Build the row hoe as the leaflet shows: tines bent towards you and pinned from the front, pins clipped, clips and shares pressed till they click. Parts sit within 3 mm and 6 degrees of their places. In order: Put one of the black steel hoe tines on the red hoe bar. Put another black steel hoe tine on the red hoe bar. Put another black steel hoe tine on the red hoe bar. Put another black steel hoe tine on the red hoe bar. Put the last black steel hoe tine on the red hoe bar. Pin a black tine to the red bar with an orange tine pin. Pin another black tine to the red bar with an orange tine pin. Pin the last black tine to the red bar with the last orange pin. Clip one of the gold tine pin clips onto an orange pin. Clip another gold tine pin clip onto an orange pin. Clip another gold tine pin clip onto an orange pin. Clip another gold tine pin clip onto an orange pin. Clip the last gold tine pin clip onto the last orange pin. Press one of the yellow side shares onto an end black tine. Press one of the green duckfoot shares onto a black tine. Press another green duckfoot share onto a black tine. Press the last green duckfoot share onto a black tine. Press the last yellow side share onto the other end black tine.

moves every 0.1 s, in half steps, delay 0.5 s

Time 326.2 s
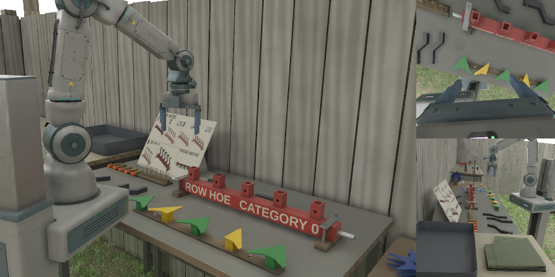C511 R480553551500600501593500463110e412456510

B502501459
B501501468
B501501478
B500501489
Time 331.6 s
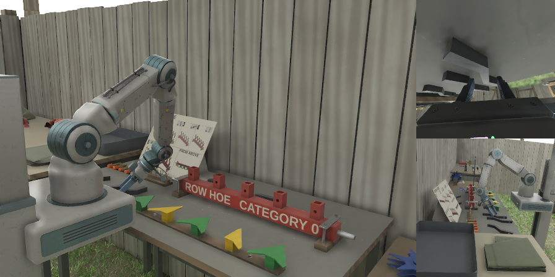C511 R416624601430570488517500401051e459504568

R500500500500500500460
R500500500500500500470
hold
R502488499
R504468499
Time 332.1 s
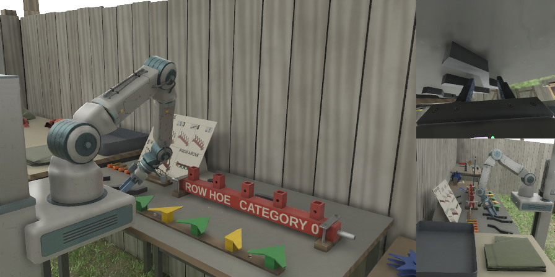C511 R416625601431571488517500401051e459505568

R517448489500504496500
R542434476500508489500
R568436464501512485500
R583448459501516480500
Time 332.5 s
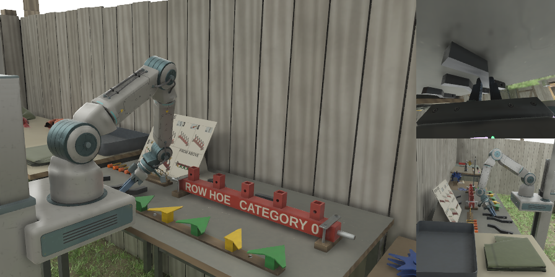C511 R416625601431571488517500401015e459505568

R592458453502518476500
R595462452501518474500
R595462450501518474500
R597464451501518474500
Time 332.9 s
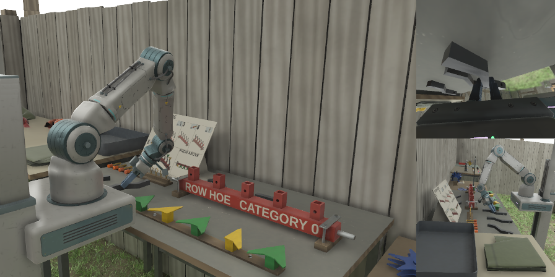C511 R420616598434574491514500401015e457495562

R597464451501518474500
R597466451501518474500
R599466451500520472500
R599466451500520472500
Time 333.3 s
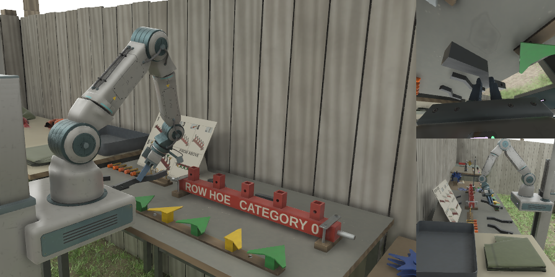C511 R439606589447585500501500400015e454481548

R599464451502520471500
R602464452502520471500
R602466452502520470500
R603468451502520470500
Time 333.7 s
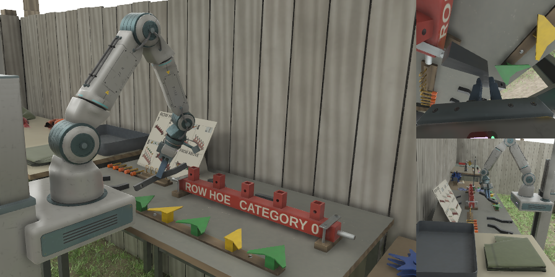C511 R460599578465593507487503401015e449472537

R603466449502520470500
R603466449502522470500
R603466449502522470500
R603466451503522467500
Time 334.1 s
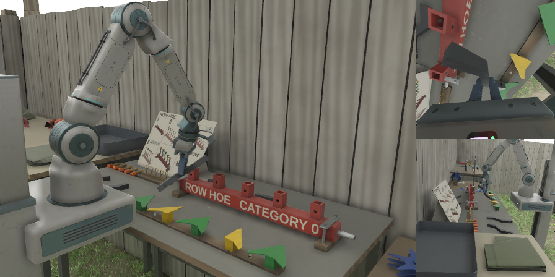C511 R482592567487598512473508404015e444466528

R603468451503522467500
R603468449502522470500
R604468447502522470500
R604466447501522468500
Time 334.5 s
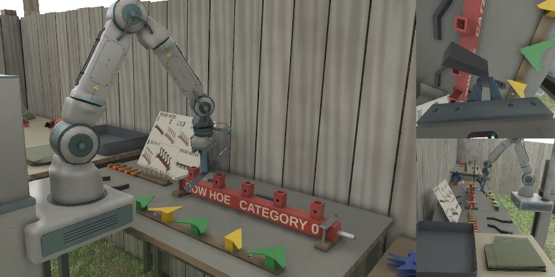C511 R504586556511598514461517410015e442464524

R602466447501522468500
R600468448501520468500
R602468447503522467500
R601468445503522467500
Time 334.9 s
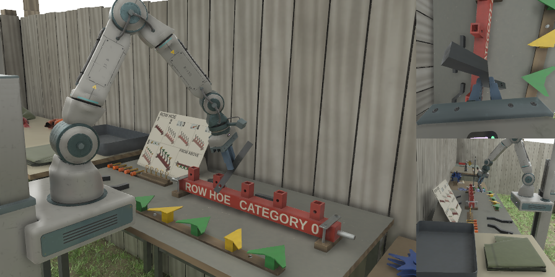C511 R526580545535593512452529417015e444464522

R601468445502522470500
R601468445502520470500
R596472448502520470500
R585480452500518472500
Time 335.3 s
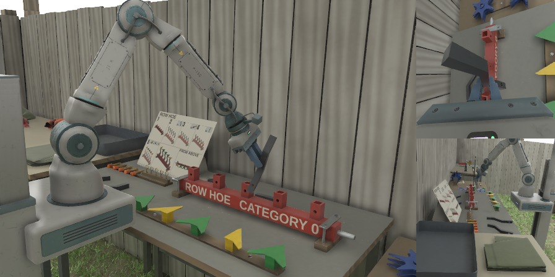C511 R548573533557582505447541426015e449467523

R564494466501514478500
R538512482501508485500
R515518494499504492500
R504512500
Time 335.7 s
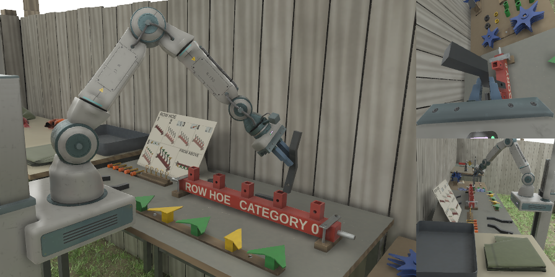C511 R570567521574567496447555436015e458473525

R501504502
hold
hold
hold
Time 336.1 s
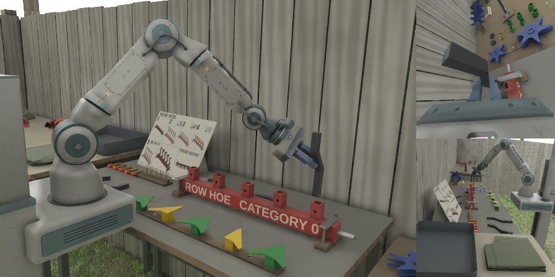C511 R584567513582555488449564442015e467480526

hold
hold
hold
hold
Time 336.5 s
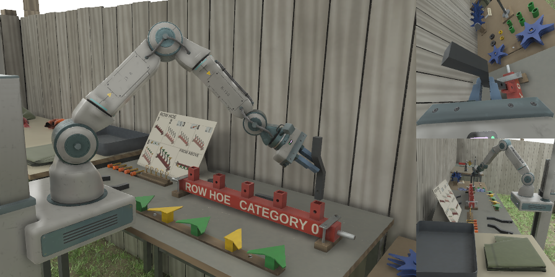C511 R585569513583555488449564442015e469481527

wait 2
R496498501499500498500
R496500501
R499504503
R498506501
R498506501501500497500
R498504501
R498504501
R496506501
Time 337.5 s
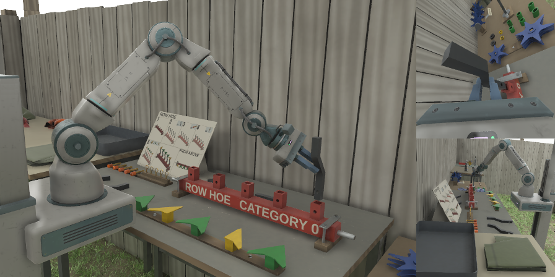C511 R585569513583554488450564442015e469482527

R498506501
R498506501
hold
R497500499
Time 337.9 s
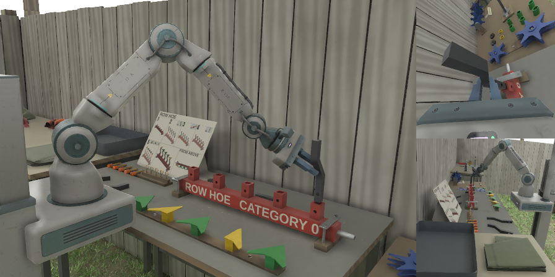C511 R585571514584554488450565443015e470482527

hold
hold
hold
R498508501
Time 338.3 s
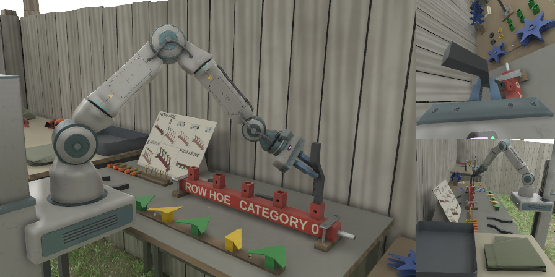C511 R585573514583554488450565442015e471483527

R498524501e514516508
R498536501e518522508
R498536501e518522504
R497532499e518520502
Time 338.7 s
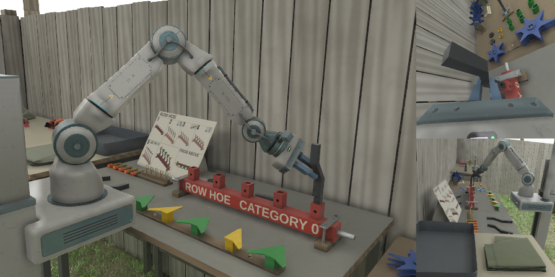C511 R585574514583554488450565442015e471483527

R497528499
R498514501
hold
hold
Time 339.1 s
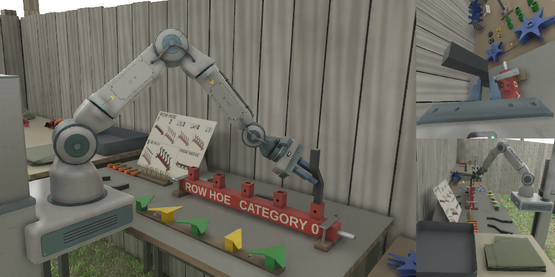C511 R585579514583554488450565442015e473486528

R500502500500500500520
hold
hold
hold
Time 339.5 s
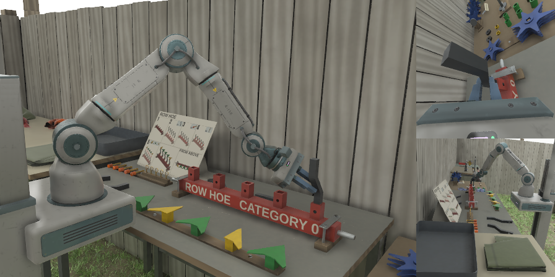C511 R585585514584553488450565443015e476489528

R496498501
R484490502
R469480507501500502500
R463480516505500507500
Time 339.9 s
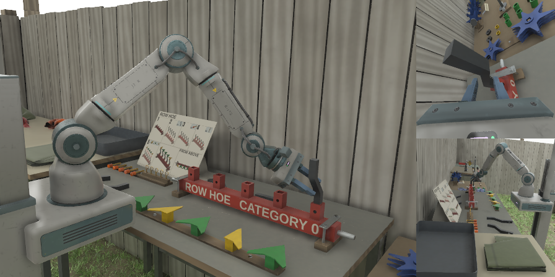C511 R585585514584553488450565443035e477490528

R467486527510500515500
R477498536515500522500
R485504546519502527500
R489510551519502529500
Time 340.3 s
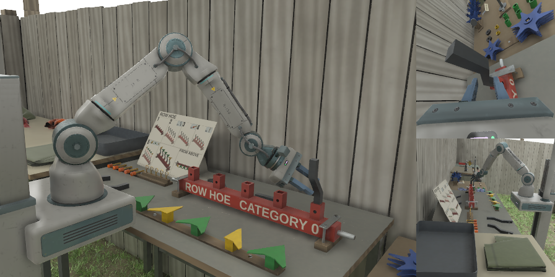C511 R582584514584553488450565443035e476489528

R488514555520502531504
R489516557520500531500
R491518561521500528504
R492522565521502528500
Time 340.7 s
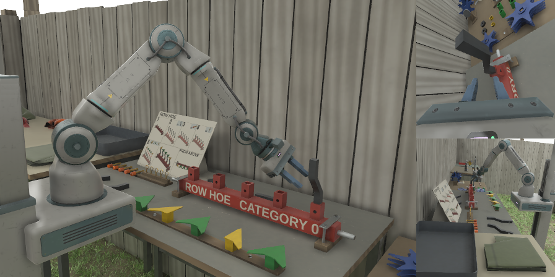C511 R576582521576564493442563448035e470483528

R491526567520502531503
R492530571520500531500
R494530570521502528500
R495530566521502528500
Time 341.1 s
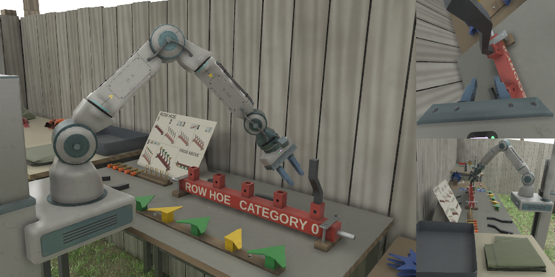C511 R574585533560580503428555457043e470483528

R496530563521502528504
R496530559521500528500
R497528556521500528500
R499526554522502530500
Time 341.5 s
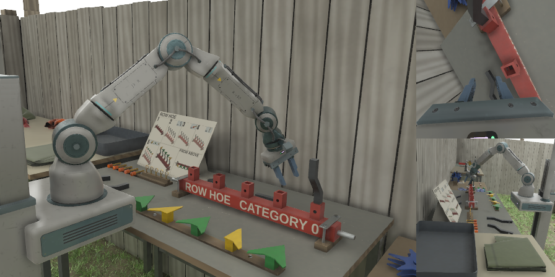C511 R572591548540590516416543466046e475488529

R499526554522502530500
R498526552521502528500
R499526549521502528500
R500536545519502527500
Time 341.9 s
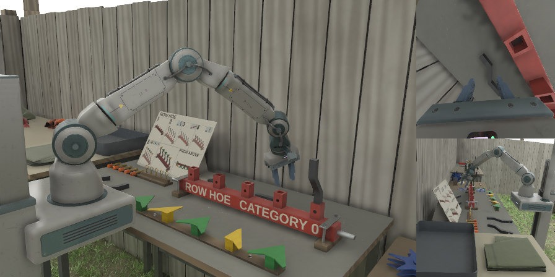C511 R571597562520593530408529472050e483498529

R499548537517500523500
R498546524511500513500
R500538511504500505500
R499522503
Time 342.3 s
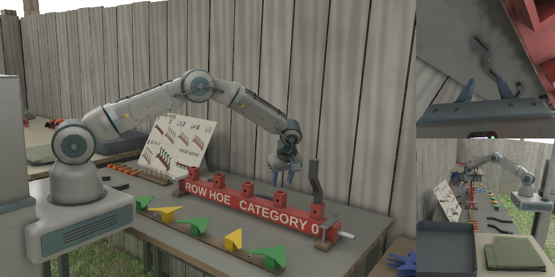C511 R570603573500590544403511477050e492513528

R500512500
R500504500
hold
R500502500
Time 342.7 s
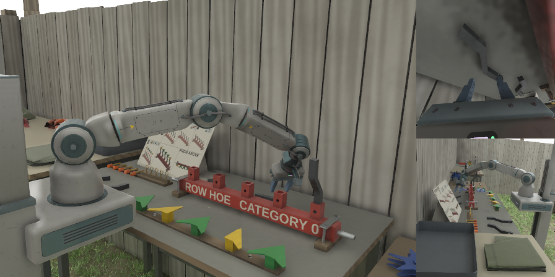C511 R570612580488584552403500478050e498531527

hold
hold
hold
hold
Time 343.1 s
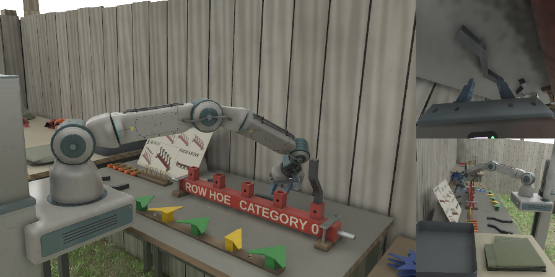C511 R570615580487584553403499478050e499534528

R500500500
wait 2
R500514500
R498526501502500499500
R498538501
R500540500
R500536500
R500526500
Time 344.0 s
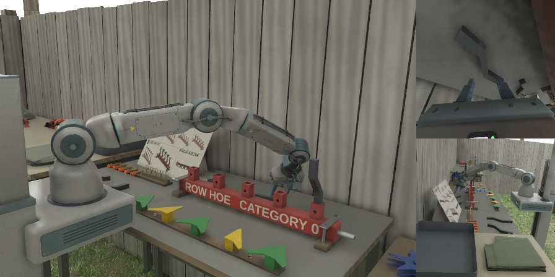C511 R570615580487584553403499478050e499534528

R500514500
hold
hold
hold
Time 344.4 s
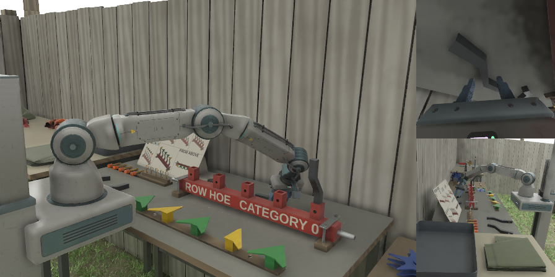C511 R570624580487584553403500478050e499539528

R500500500500500500460
R500500500500500500460
R500500500500500500460
hold
hold
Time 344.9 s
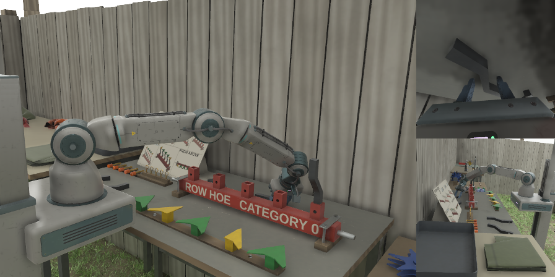C511 R570626580488584553403500478049e500542528

hold
R500488500
R499468498
R500446494493500494500
R498436484486500484500
R497438475480500475500
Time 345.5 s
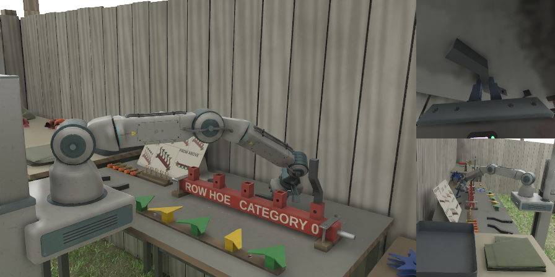C511 R570626580488584553403500478015e500542528

R495452468479500472500
R493462464477500472500
R493466464477500472500
R494460466476502470500
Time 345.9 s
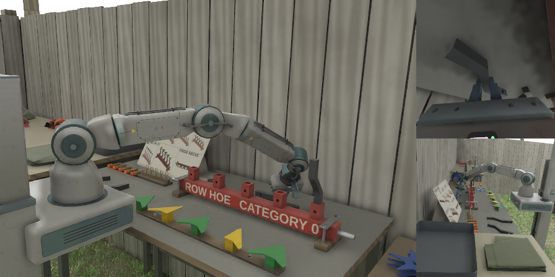C511 R570621580489585551403501478015e499536528

R493456464476502470500
R493450464476500470500
R494446460477500472500
R493440458477500472500
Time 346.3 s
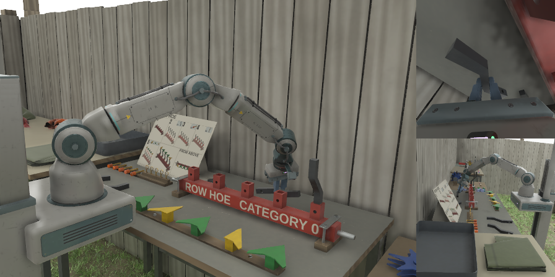C511 R569612574505592539404515477015e491514532

R492432456474502471500
R490426457474502471500
R490424457476500470500
R492428454476500470500
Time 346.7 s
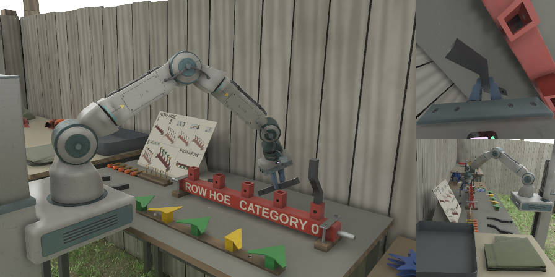C511 R568603566529594520410534473015e480499538

R492432454476502470500
R491438459474502469500
R491444459474502469500
R492450460476502470500
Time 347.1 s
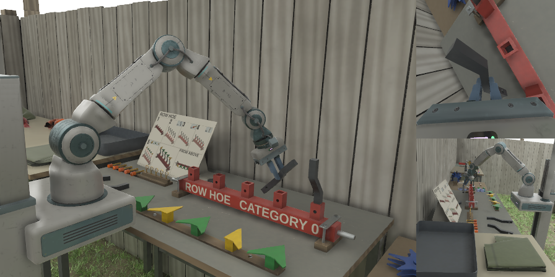C511 R566589556549587503418547467015e466488545

R492454460476502470500
R491460463474500471500
R490472467477500472500
R495488474481502477500
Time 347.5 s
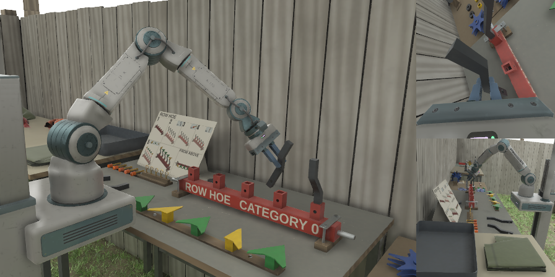C511 R564576546567574488430557458015e452484554

R496510484488502485500
R498518494
R499512496
R499504498499500498500
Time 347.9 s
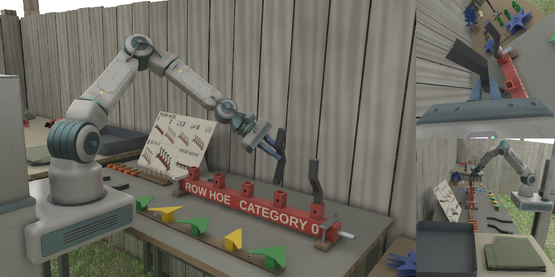C511 R562567538580555476442563448015e441490568

R498502501
hold
hold
hold
